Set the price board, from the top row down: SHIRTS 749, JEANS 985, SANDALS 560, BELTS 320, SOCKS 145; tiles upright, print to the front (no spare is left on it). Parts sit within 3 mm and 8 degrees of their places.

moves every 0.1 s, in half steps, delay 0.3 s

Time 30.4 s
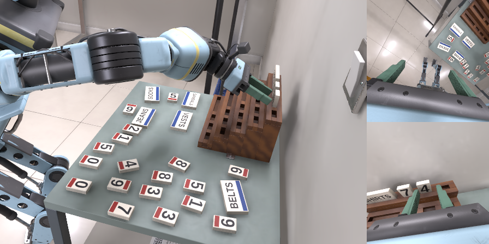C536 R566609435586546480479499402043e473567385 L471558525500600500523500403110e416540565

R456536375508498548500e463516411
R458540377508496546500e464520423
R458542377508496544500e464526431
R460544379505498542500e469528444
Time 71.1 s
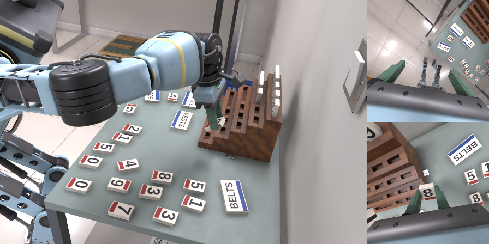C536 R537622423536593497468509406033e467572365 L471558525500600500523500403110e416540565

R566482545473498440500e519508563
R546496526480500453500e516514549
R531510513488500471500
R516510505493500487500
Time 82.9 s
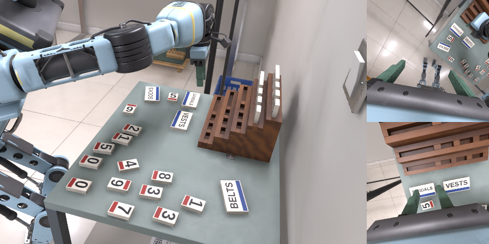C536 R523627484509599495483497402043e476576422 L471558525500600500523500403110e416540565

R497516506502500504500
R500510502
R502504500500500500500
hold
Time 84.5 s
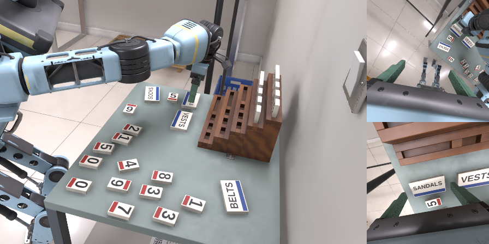C536 R520643491489599501483499402110e475589432 L471558525500600500523500403110e416540565

R500516500
hold
hold
hold
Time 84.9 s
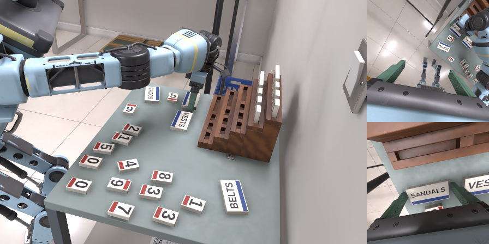C536 R520650491489599501483499401110e475593432 L471558525500600500523500403110e416540565

R500504500500500500460
R500504500500500500460
R500504500500500500460
R500504500500500500490
R500496500500500500490e500490500
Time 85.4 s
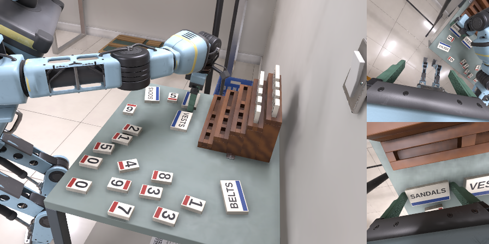C536 R520651491489599501483499401109e475593431 L471558525500600500523500403110e416540565

R500484500500500500490
R508464499497500490500
R522444494494500474500
R543432486490502453500
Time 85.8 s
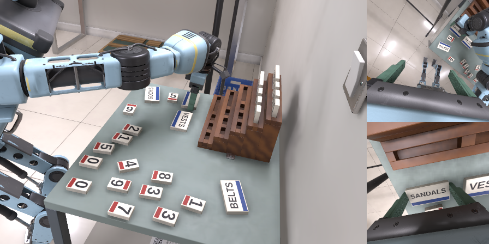C536 R520651491489599501483499401099e475593431 L471558525500600500523500403110e416540565

R564426479486504429500e501424462
R584424475483502413500
R596424472480502409500
R600430470482502409500
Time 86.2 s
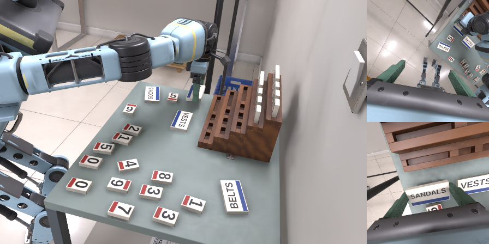C536 R525640489510599496482498402099e476584427 L471558525500600500523500403110e416540565

R600440470482502405500
R588458473483502411500
R569478480483500421500e506540522
R547496488487500441500e511560515
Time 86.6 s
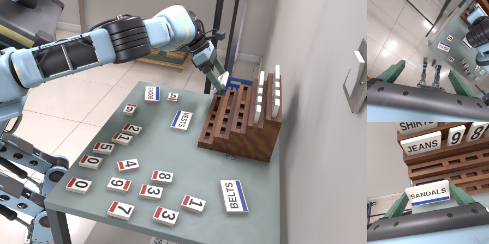C536 R545623483569570483479498402099e474571423 L471558525500600500523500403110e416540565

R529510492493500464500e509552507
R515514493497500482500e506536501
R506508498e504524498 Le500504498
R500504500e502510496
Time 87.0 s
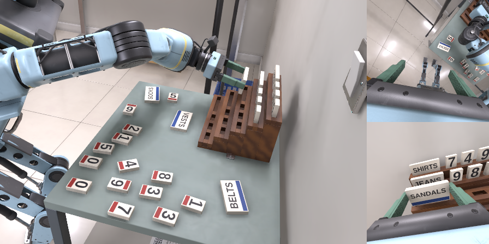C536 R561617479596519479478499402099e475578426 L471558525500600500523500403110e416539566

Re502506500
hold
hold
hold
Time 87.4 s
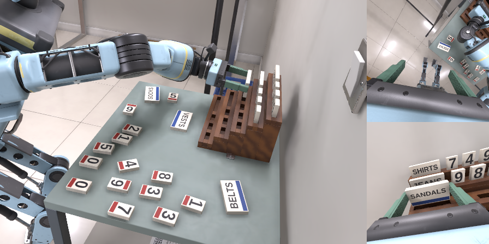C536 R563619478597511479478500402099e476583426 L471558525500600500523500403110e416540565

R496502500
R494504500
R494508500
R496512500
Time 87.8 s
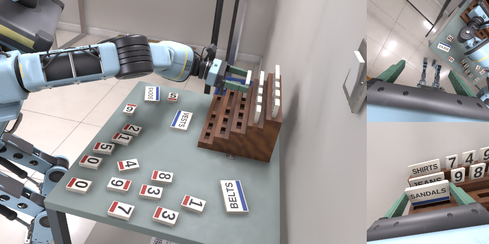C536 R562620478597511478478500402099e476584426 L471558525500600500523500403110e416540565

R500516500
R500518500
R500518500
R500522500
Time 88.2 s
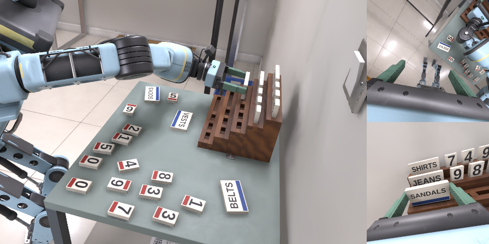C536 R561621478597511478478500402099e476585426 L471558525500600500523500403110e416540565

R500524500
hold
hold
R500516500
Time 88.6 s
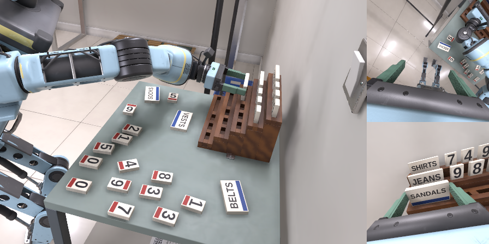C536 R561622478597508478478500402099e476586427 L471558525500600500523500403110e416540565

R500508500500500506500
R500496500
R500484500
R500476500
